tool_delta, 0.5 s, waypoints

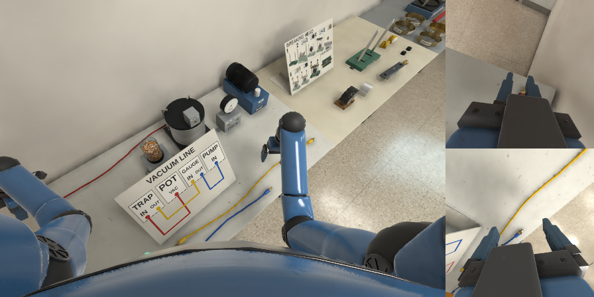R 215 729 389, 0 100 0, 100 0 3, 94. L -728 748 172, -32 87 -38, -77 0 64, 30. Base. Camera 860, 0 86 51, 100 0 0

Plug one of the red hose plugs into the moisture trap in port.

R499500500 L426524512494500510500
